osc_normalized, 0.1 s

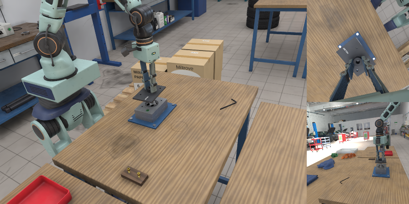R 423 118 1018, -1 0 -100, -94 34 1, 29. Base. Camera 928 -589 1477, -49 69 -53, 85 52 -11

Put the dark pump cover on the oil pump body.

[0.001, 0.001, -0.006, -0.001, 0.002, -0.018, 0.74, 0.000, 0.000, 0.000]
